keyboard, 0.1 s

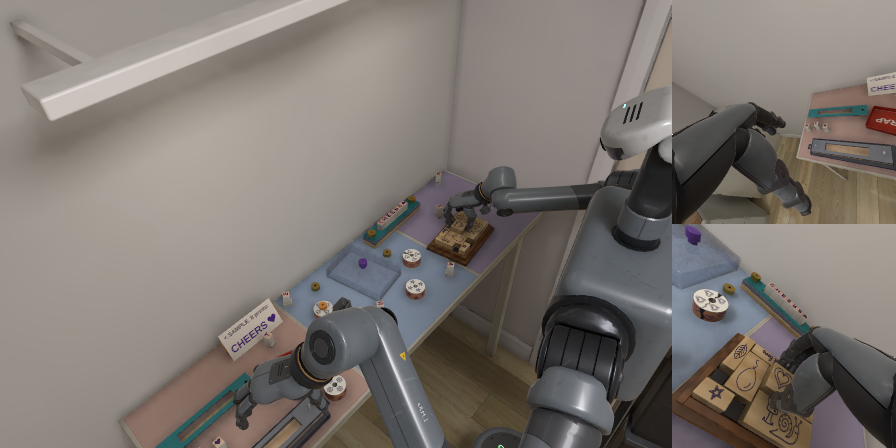R 304 1015 1132, 1 100 1, -79 0 61, 34, tips 16 19 124, 26 70 124, 6 70 124, -13 42 57. L -139 715 393, 0 100 0, 100 0 -5, 96, tips 17 13 122, 29 -106 123, 6 -107 125, -18 -107 121. Base. Camera 1077, -5 66 75, 100 8 0

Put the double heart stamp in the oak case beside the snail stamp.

R> x15
